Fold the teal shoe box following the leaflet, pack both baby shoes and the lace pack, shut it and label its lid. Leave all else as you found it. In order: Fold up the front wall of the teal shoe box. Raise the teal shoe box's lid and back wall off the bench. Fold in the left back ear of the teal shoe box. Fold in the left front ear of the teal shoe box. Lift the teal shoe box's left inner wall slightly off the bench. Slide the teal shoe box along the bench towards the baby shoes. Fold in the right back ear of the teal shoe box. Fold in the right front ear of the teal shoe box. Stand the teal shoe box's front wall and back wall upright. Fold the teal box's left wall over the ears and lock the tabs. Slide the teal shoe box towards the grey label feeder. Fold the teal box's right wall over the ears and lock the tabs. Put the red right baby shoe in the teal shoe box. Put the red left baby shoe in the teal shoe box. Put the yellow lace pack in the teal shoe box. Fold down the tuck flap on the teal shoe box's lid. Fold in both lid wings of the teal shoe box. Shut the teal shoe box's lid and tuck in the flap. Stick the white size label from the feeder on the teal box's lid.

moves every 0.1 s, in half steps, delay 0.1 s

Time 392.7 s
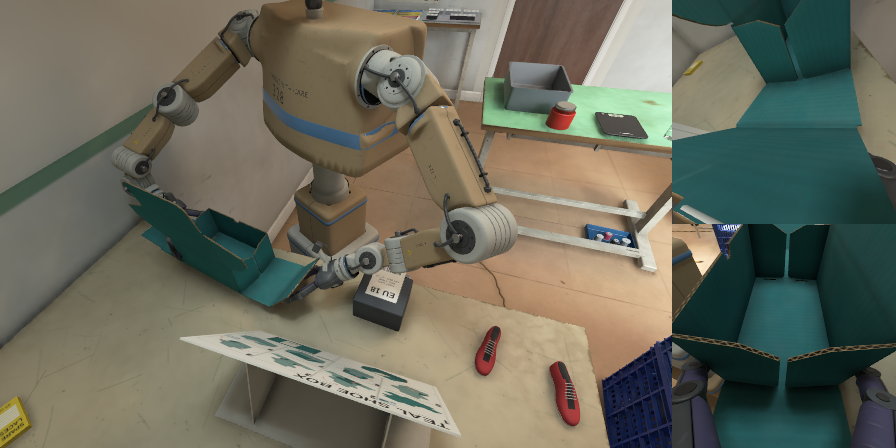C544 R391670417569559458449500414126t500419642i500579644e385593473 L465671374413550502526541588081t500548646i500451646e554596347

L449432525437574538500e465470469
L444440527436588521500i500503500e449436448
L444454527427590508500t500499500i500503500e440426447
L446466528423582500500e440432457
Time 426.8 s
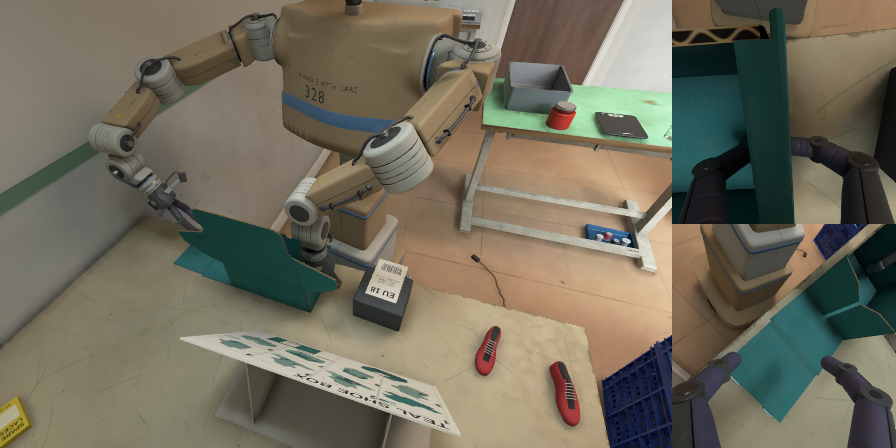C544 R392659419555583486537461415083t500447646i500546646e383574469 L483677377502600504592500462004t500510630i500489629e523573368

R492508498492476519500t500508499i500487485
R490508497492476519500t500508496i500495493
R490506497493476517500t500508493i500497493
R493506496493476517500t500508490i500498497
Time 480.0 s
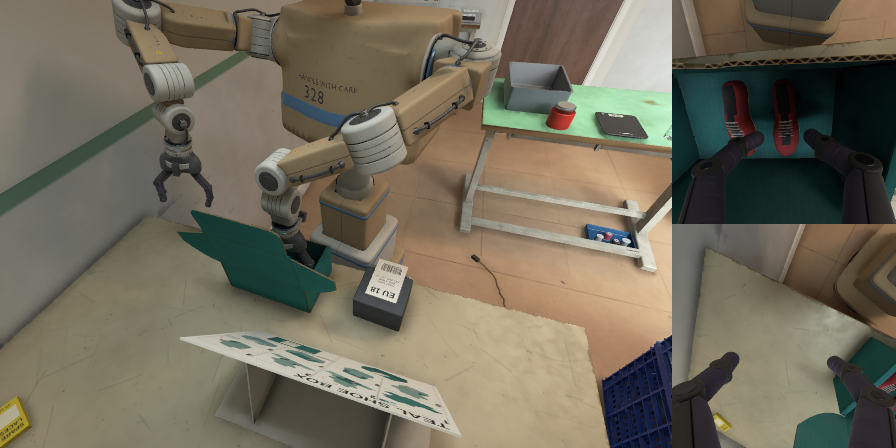C544 R393632416476597496596524511098t500442646i500557647e389537461 L465662383496600501593504463042t500529646i500471646e514566374

R412452493528422517500 L555392497496500499500e542414469
R410452493528422517500 L586410492490500497500e558412465
R412452493528422517500 L604422487488500499500e567410471
R410450493530420517500e507488498 L610422486488500497500e574416476
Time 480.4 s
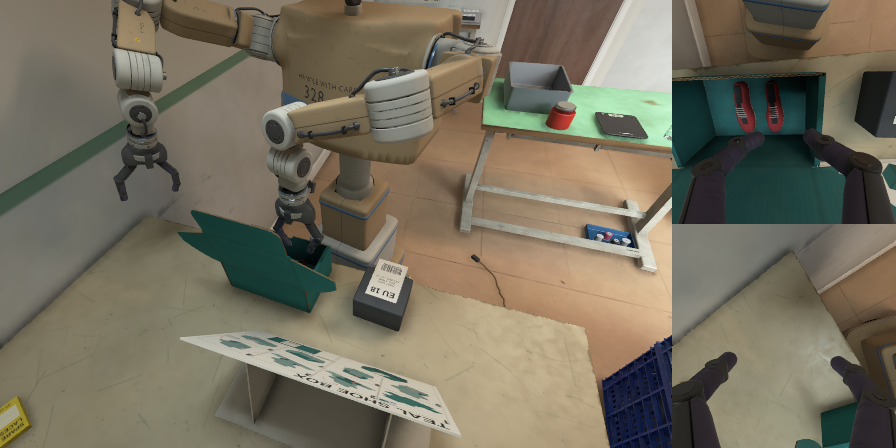C544 R373622415468595500573525564101t500441646i500559647e392531462 L474640382496600497593503463042t500529646i500471646e523548367

R414452494528422517500e499500502 L608424488486500492500e562414495
R410452495528420517500e494504505 L608424488483500487500e554412507
R412452495528422517500e492508506 L605426489482500484500e550408523
R416454494527426516500e488514507 L601430490484500485500e550416527
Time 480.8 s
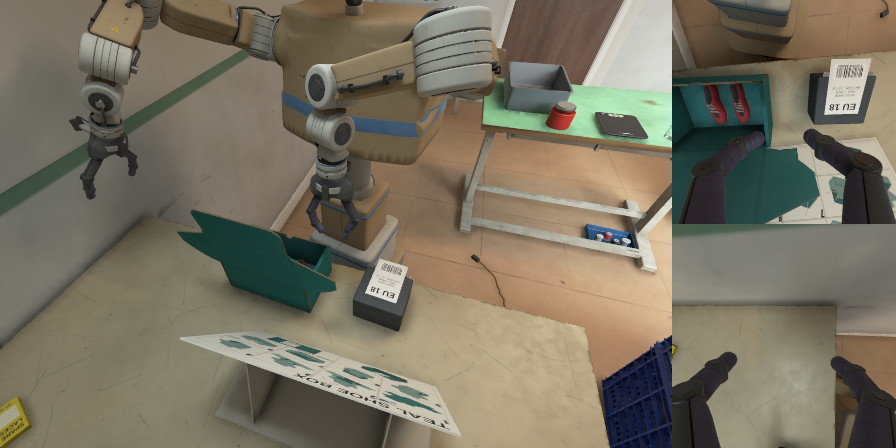C544 R355613413459591499525513596101t500441646i500559647e392529463 L496625379499599487593496463042t500529646i500471646e537530365

R447470497518450511500e491514504 L569454493489500488500e534446520
R481486501e496506499 L530482496
R500496500501496502500e500506494
hold
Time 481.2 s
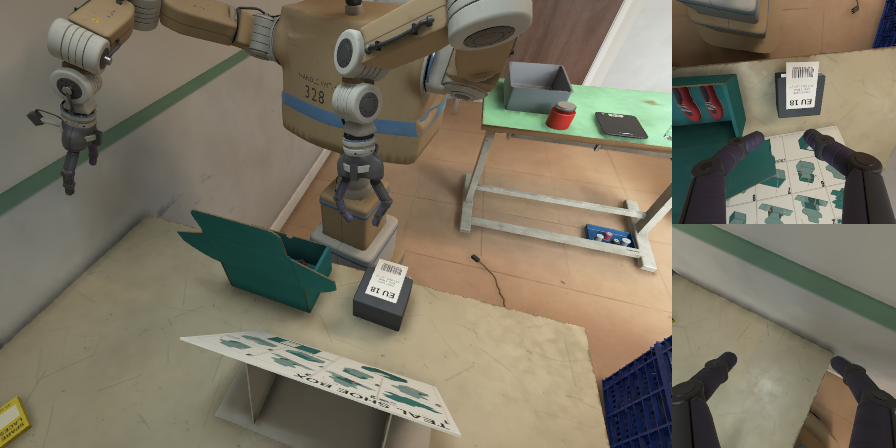C544 R342607412454588495490501599101t500441646i500559647e390530465 L509616377506597478592486463042t500529646i500471646e544518369

hold
hold
hold
R506496502 L503498503
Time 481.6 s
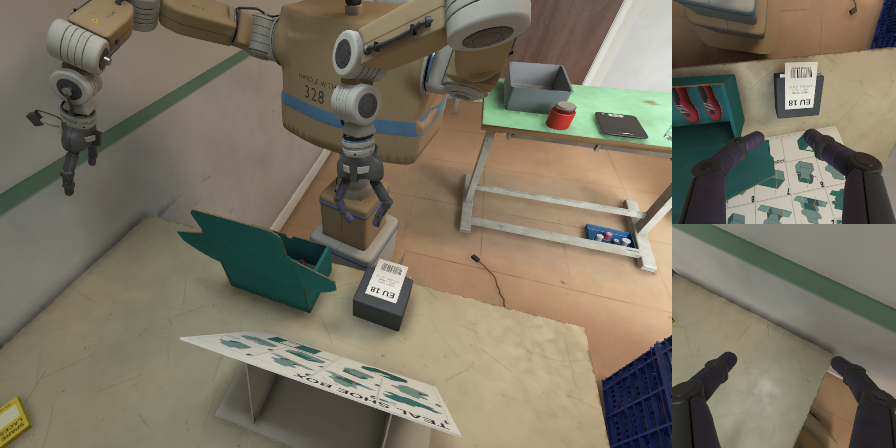C544 R342607412453588495490500599101t500441646i500559647e390530465 L509616377507597479592486464042t500529646i500471646e544518369

R508496502
L501498502
hold
hold
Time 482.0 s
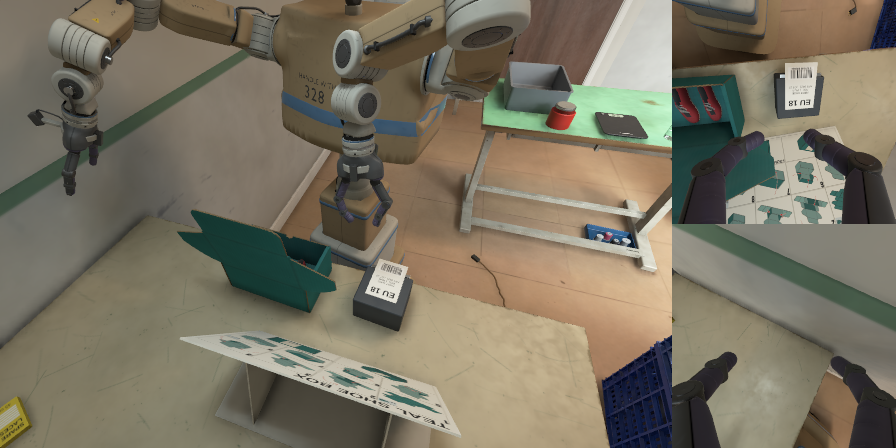C544 R343607412453588495489500599101t500441646i500559647e390530466 L509616377507597479592486464042t500529646i500471646e543518369

hold
B500499502
B501497509
B503494521
R502498501 B504490533
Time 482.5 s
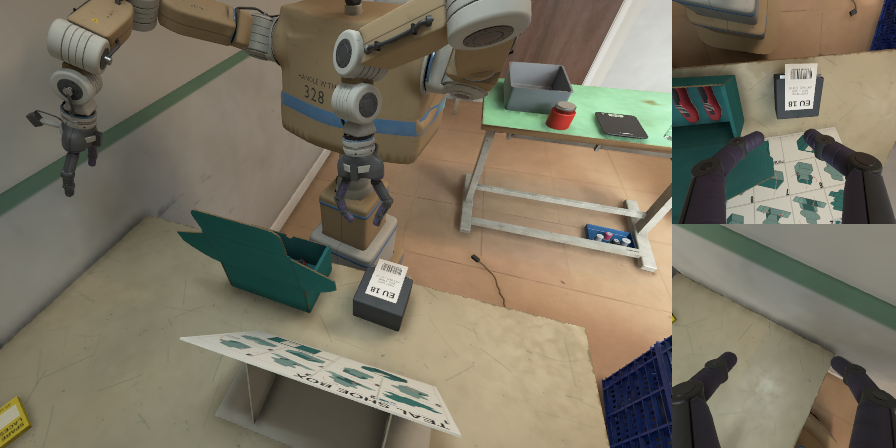C544 R343607410453588494488501599101t500441646i500559647e389530465 L510616377507597479593486465042t500529646i500471646e544518370

B505487544
B507484555
B509481565
B509479570
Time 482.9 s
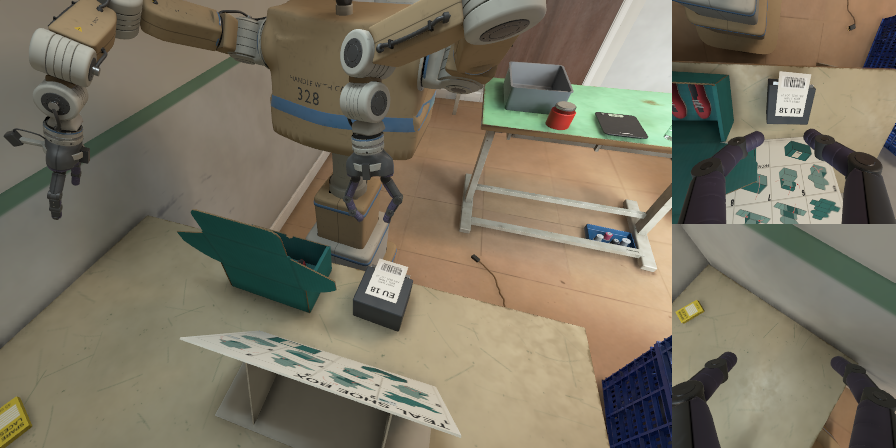C544 R346607389455588488475501597101t500441646i500559647e385530451 L516616379510597480596486478042t500529646i500471646e550518375

B510477577
B511477580
B512475585
B511476583
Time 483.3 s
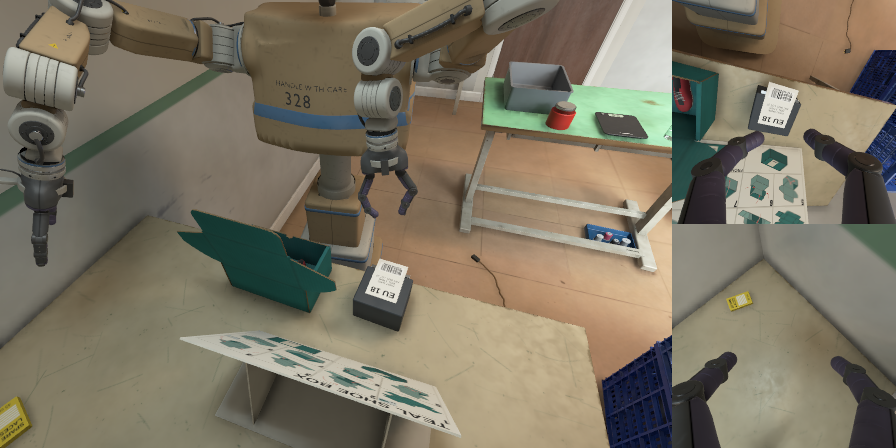C544 R357607356458588478454501589101t500441646i500559647e381530426 L525616383514597483599486499042t500529646i500471646e558518386

B511476582
B511477578
B510479572
B509481567
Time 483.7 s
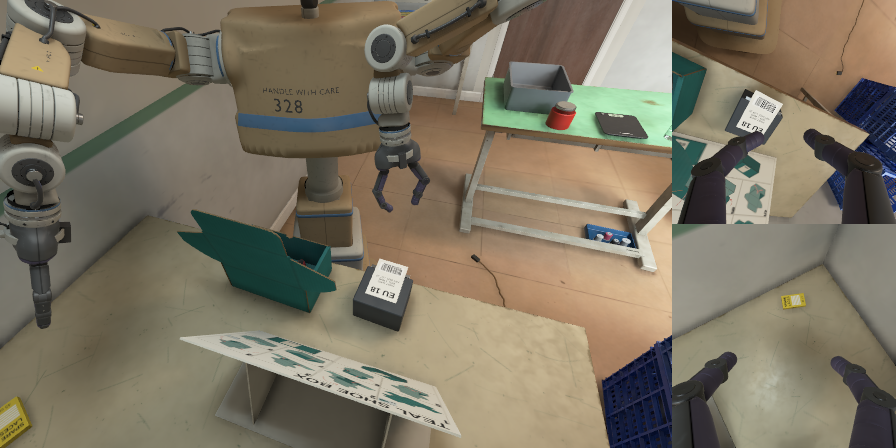C544 R376607324464588469435500576101t500441646i500559647e384530398 L533616390517597486597486522042t500529646i500471646e565518401

B507483558
L503498505 B506485549
B504489537
B503492527
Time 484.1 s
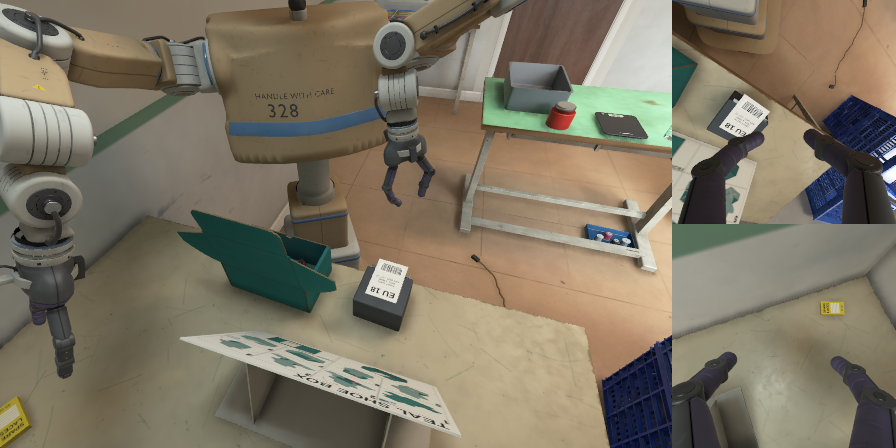C544 R392607306470588464424500565101t500441646i500559647e389530379 L537616395519597489592486537042t500529646i500471646e567518412

B502496514
hold
hold
hold
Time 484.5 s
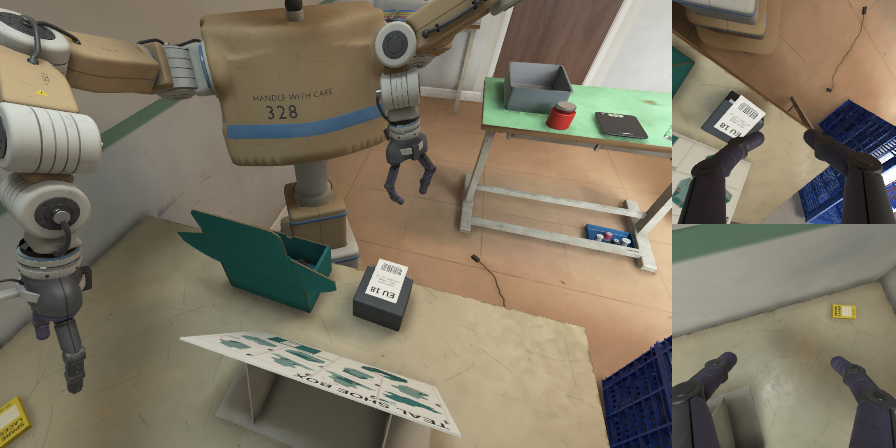C544 R397607302471588463422500562101t500441646i500559647e392530373 L538616396520597490591486540042t500529646i500471646e568518415

hold
hold
hold
hold
L501500502
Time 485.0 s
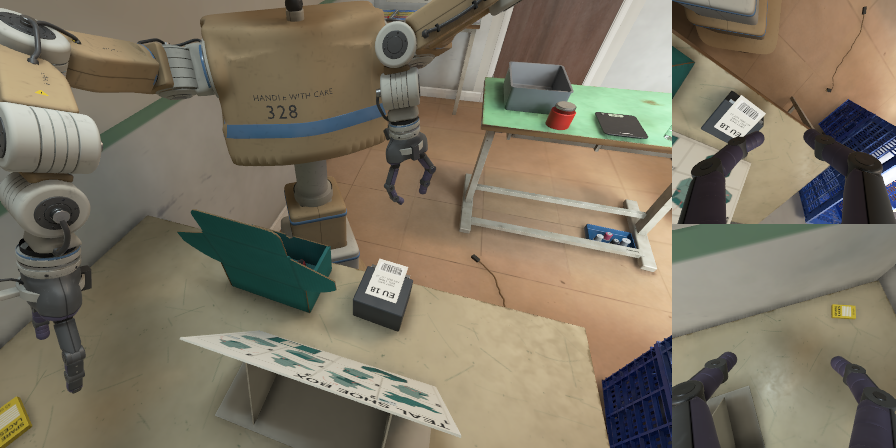C544 R397607302471588463422501562101t500441646i500559647e391530373 L538616396520597490591486540042t500529646i500471646e568518415

R501506504e502520494 L501508502e511528491
R501522504e498542493 L501522504e517560484
R501540502e498560491 L501540504e520582481
R501550502e498566491 L501552502e516592480
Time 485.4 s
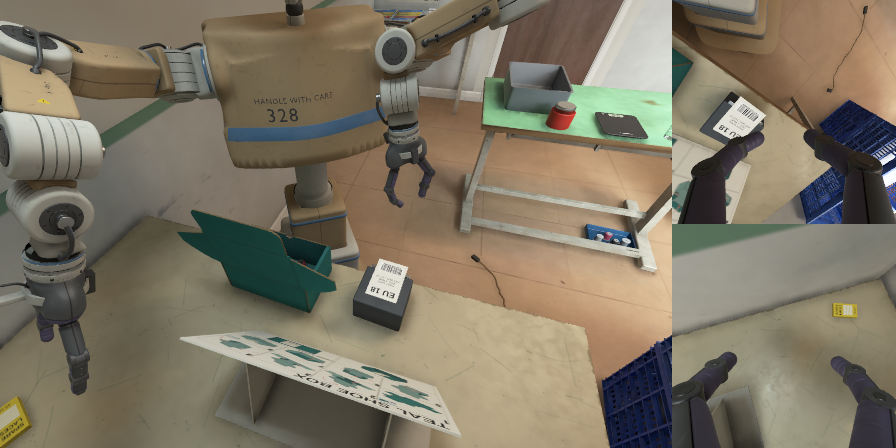C544 R397611302471588463422501562101t500441646i500559647e391534373 L538619397520598490591486540042t500529646i500471646e569524413

R501554502e498568491 L503556503e512590481
R501550504e498566491 L501552502e508578486
R501546504e500562492 L501548504e503562490
R501540504e500558494 L501542504e501550496
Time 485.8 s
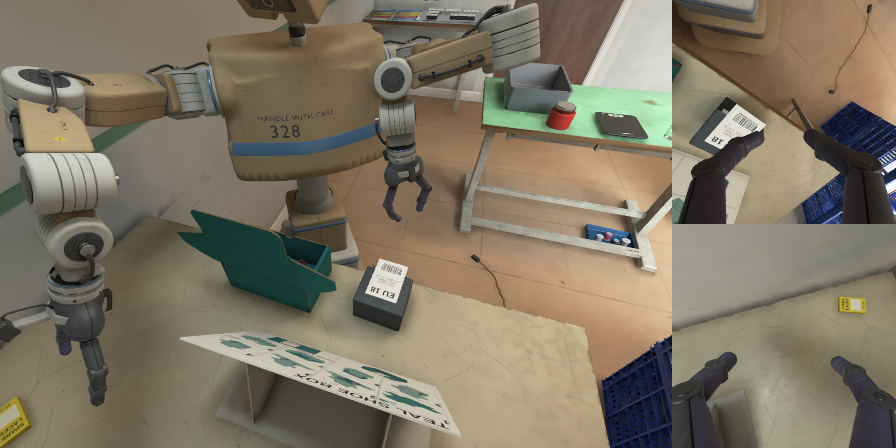C544 R397622302471588463422500562101t500441646i500559647e389547371 L538631396520598490591486540042t500529646i500471646e572541410

R501540504e500558494 L501540502e501546498
R501536504e502558494 L501536502e502542501
R501522502e502548494 L501524502e503532503
Re504528495
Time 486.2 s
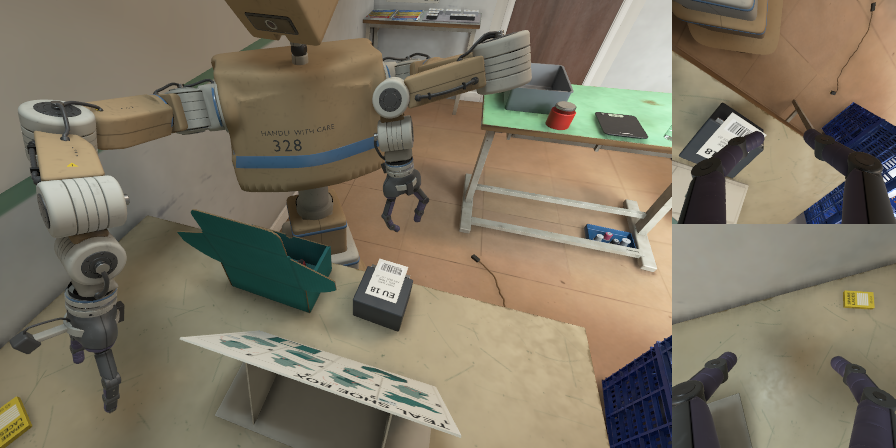C544 R397630302471588463422500562101t500441646i500559647e388558371 L538639396520597490591486540042t500529646i500471646e572550409

hold
hold
hold
hold
R458516502497500503500e477502508
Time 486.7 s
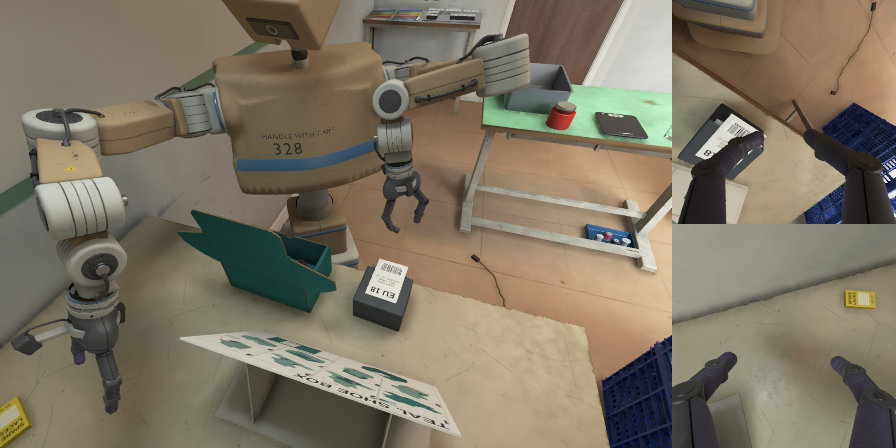C544 R397630302471588463422501562101t500441646i500559647e387561370 L538639396520597490591486540042t500529646i500471646e572552410

R412532501494502505500e447512516
R387542501492502506500
R388540499492500506500
R387542501492500506500
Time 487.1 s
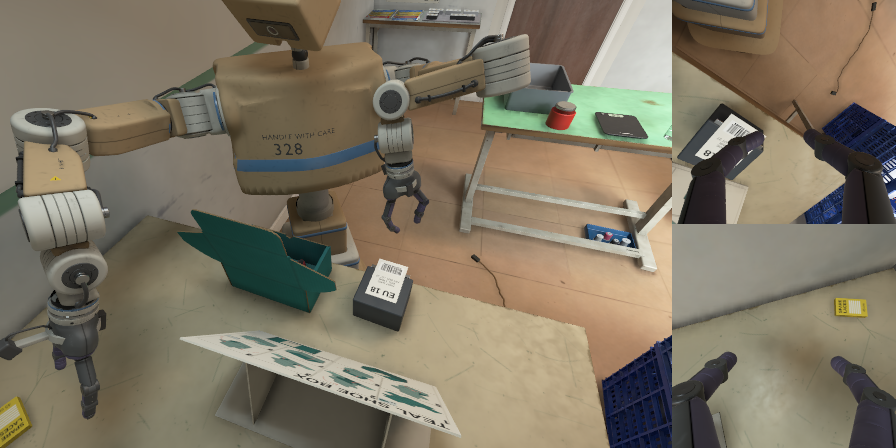C544 R382636302468586461422500563102t500441646i500559647e378563373 L538639396520597490591486540042t500529646i500471646e572552410

R392538500492502506500
R390540499491502508500
R392540500491500508500
R387540501491500508500
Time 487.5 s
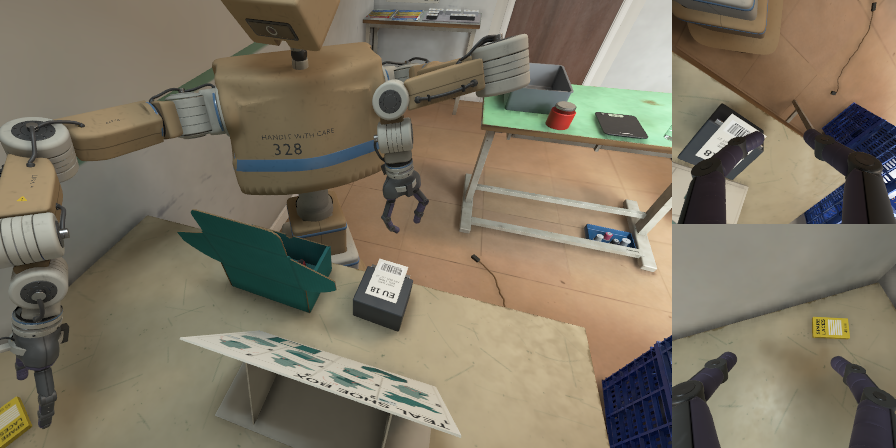C544 R360645301464583457423500564102t500441646i500559647e366570379 L538639396520597490591486540042t500529646i500471646e572552410

R387540501490502507500
R390538497490502505500e472546519
R398536499492500506500e479546515
R431522501494500505500e490532507
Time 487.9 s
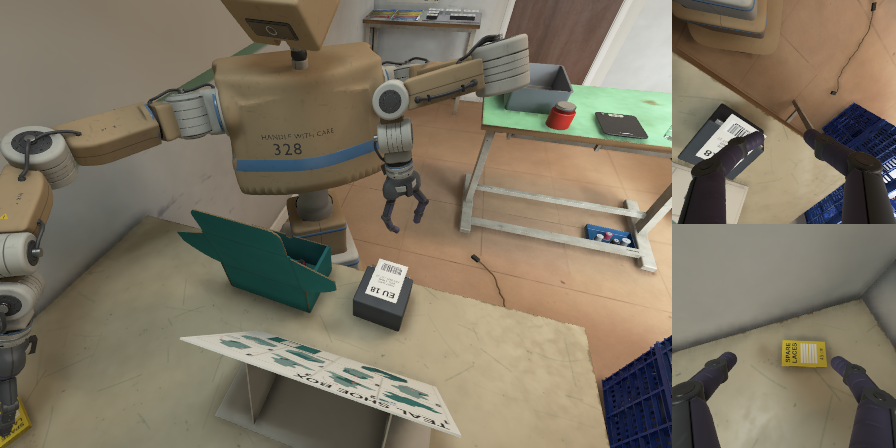C544 R337654300460579453424500564102t500441646i500559647e358578384 L538639396520597490591486540042t500529646i500471646e573552410

hold
hold
R505496504
hold
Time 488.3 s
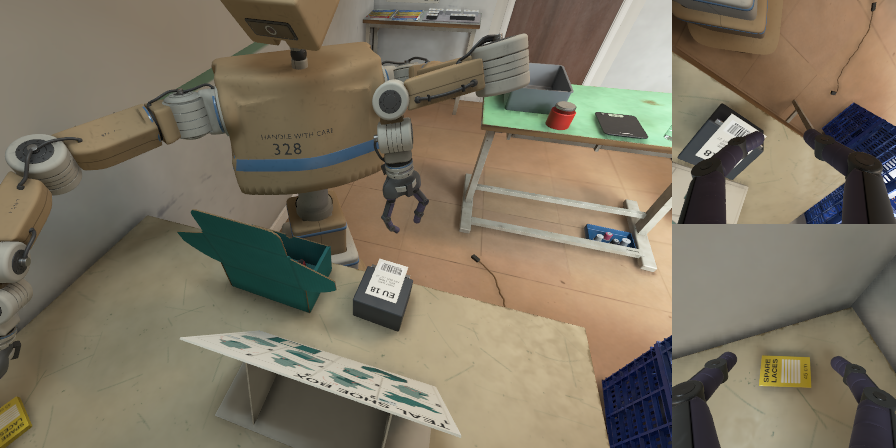C544 R327657300459577451424500564102t500441646i500559647e356581385 L538640396520597490591486540042t500529646i500471646e573552410

hold
R502498501
hold
R504496501
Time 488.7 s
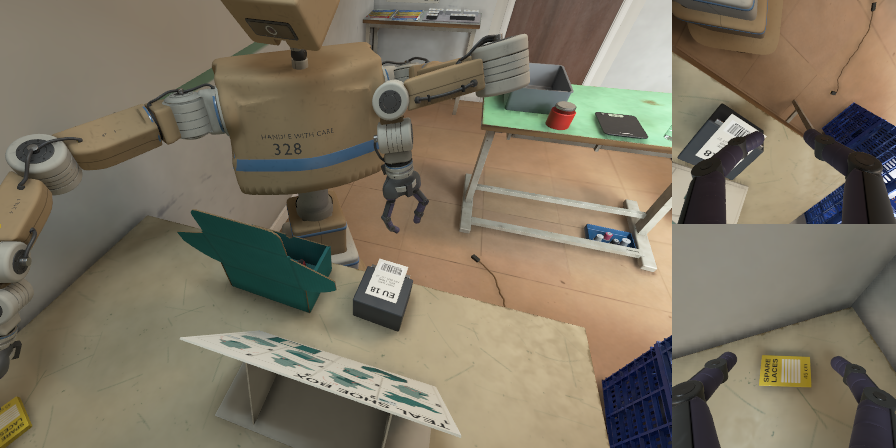C544 R327657300459577451424500564102t500441646i500559647e356582385 L538640396520597490591486540042t500529646i500471646e572552410

hold
hold
hold
R500530508500502500500
R496562513500504500500
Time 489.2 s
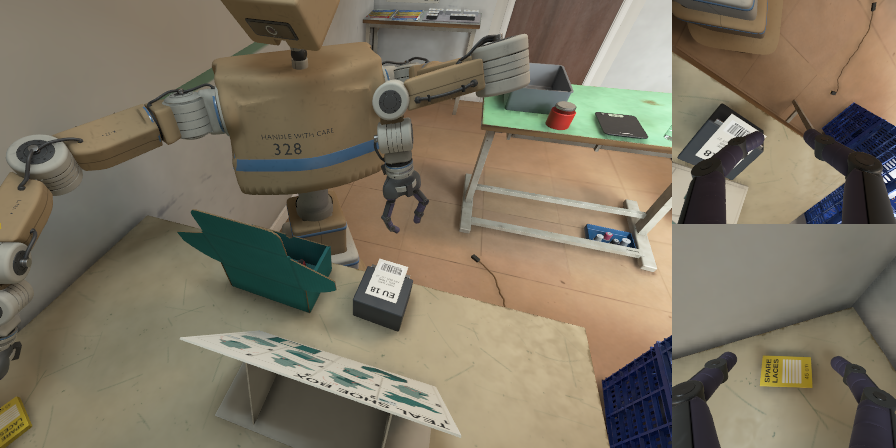C544 R328657299459577451424500564102t500441646i500559647e357582385 L538640396520597490591486540042t500529646i500471646e572552410

R496574513
R500564508
R501550504
R501536502
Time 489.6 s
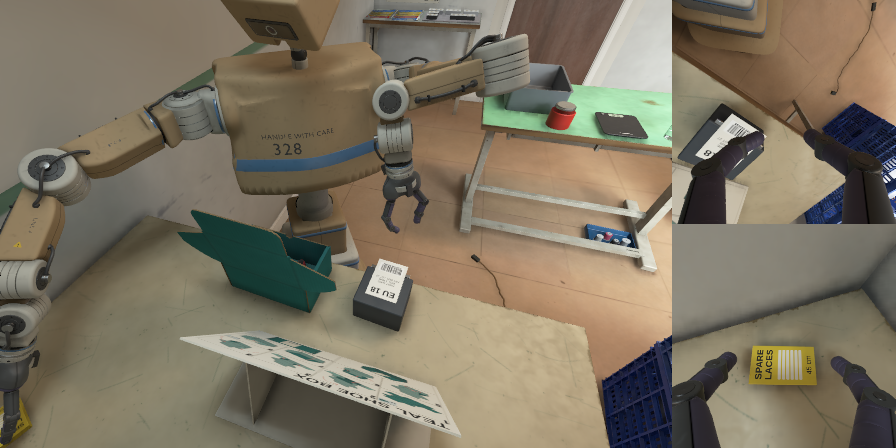C544 R327671301458577452425500566102t500441646i500559647e359589383 L538640396520597490591486540042t500529646i500471646e572552410

R501522502
R503510503
R501502504
hold
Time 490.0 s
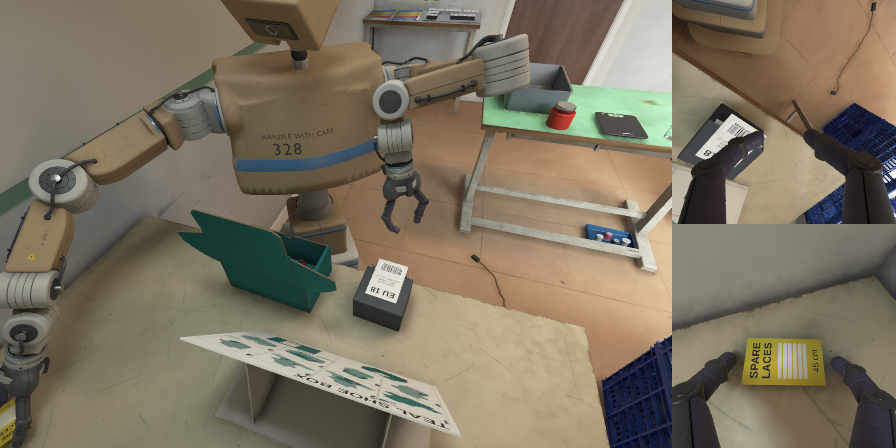C544 R327678301458577452425500566102t500441646i500559647e361593382 L538640396520597490591486540042t500529646i500471646e573552410

R501498504
hold
Rt500506500i500496500
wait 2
Ri500495500
Ri500495500
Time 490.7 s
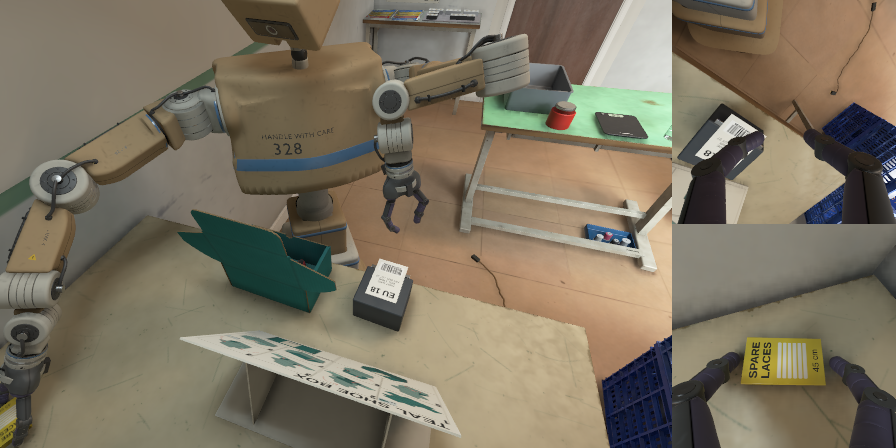C544 R327678301458577452425500566095t500445646i500556646e361593382 L538640396520597490591486540042t500529646i500471646e572552410

Ri500495500
Rt500497500i500494500
Ri500494500
Ri500494500
Ri500494501
Ri500494501
Ri500494501
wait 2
Ri500495500
Rt500503500i500498500
Rt500508500i500492500
Rt500512500i500486500
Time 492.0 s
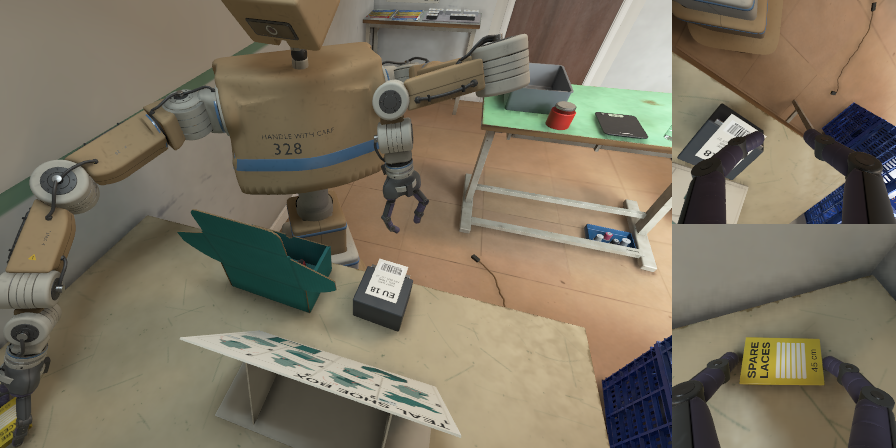C544 R326678301457577452425499566090t500443646i500550646e361593382 L538640396520597490591486540042t500529646i500471646e572552410

Rt500513500i500482499
Rt500511500i500484499
Rt500511500i500483499
Rt500511500
Rt500512500i500483499
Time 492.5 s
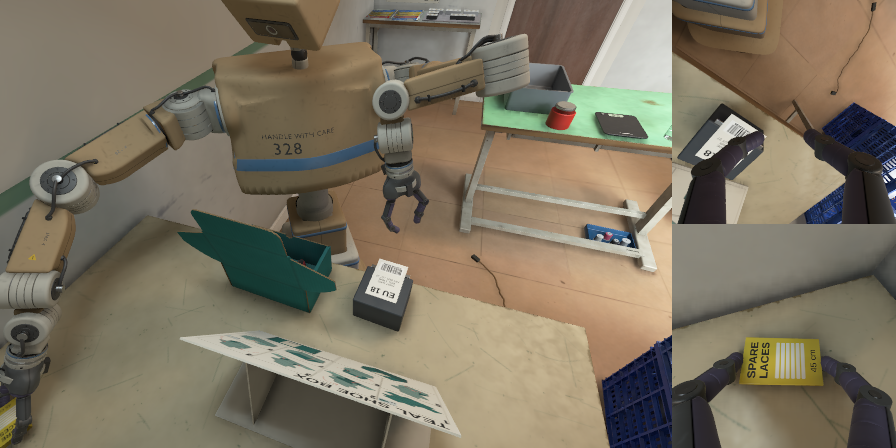C544 R326678301457577452425499566079t500450646i500546646e361593382 L538640396520597490591486540042t500529646i500471646e572552410

R503496503
R503484503
R503464503
R501426502
R509398505
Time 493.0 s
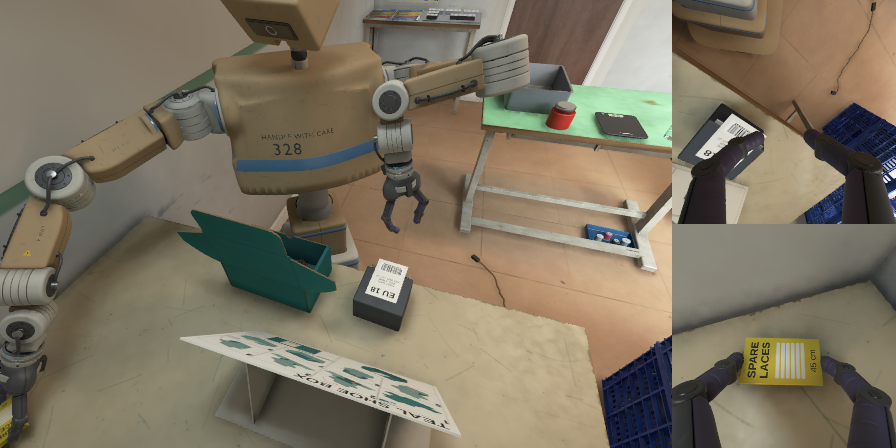C544 R327673301458577452425500566079t500450646i500545646e360591382 L538640396520597490591486540042t500529646i500471646e572552410

R540400505501502498500
R576418505503502497500
R601436504505500497500
R610444507507500498500
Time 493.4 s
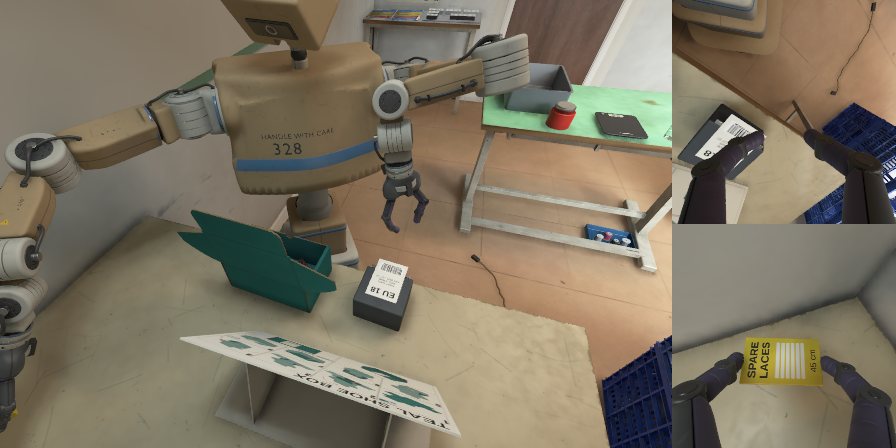C544 R337656301459578452425501566079t500450646i500545646e356581385 L538640396520597490591486540042t500529646i500471646e573552410

R615446506506500495500
R619444507506502495500e553464461
R617444507507502496500e561462462
R619444507507500496500e570456460
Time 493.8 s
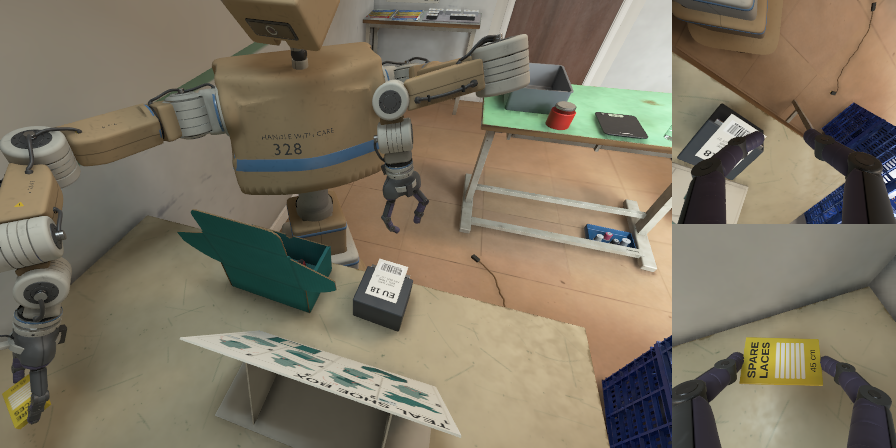C544 R359645302461580455425500566079t500450646i500545646e362575381 L538640396520597490591486540042t500529646i500471646e572552410

R619448507507500496500e579446465
R616448509506500495500e588434469
R616444509506502495500e595438474
R608448509506502495500e591452481
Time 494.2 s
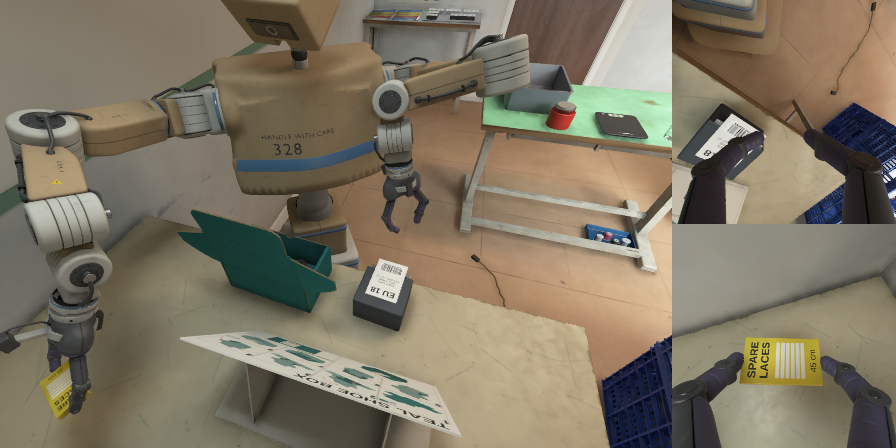C544 R383635303464583458425500566079t500450646i500545646e377564374 L538639396520597490591486540042t500529646i500471646e572552410

R569468507e562474489
R528484504502500499500
hold
hold
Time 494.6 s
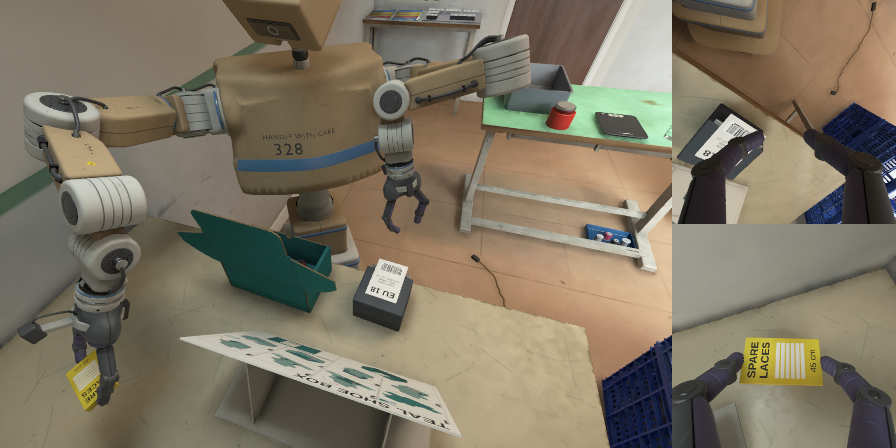C544 R395629304465585460425500566079t500450646i500545646e389556372 L538640396520597490591486540042t500529646i500471646e572552410

hold
hold
B499501497
B495504488
B489509474
